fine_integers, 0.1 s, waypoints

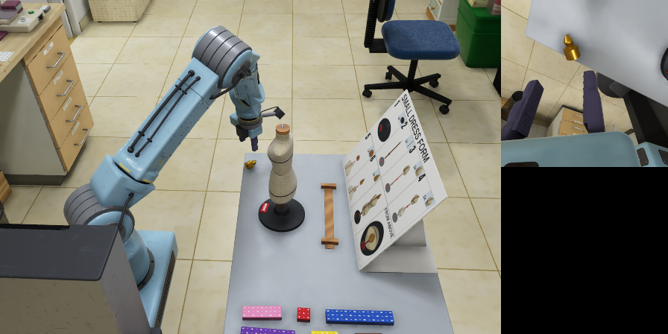R 514 -283 101, 5 -6 -100, -74 -67 0, 50. Base. Camera -571 -374 971, 75 7 -66, 7 -100 -3
51373,-28297,10071,28361,-12642,1142,4965,0,0,0

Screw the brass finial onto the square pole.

51271,-27920,7464,28960,-12392,-76,4965,-8,-2,0
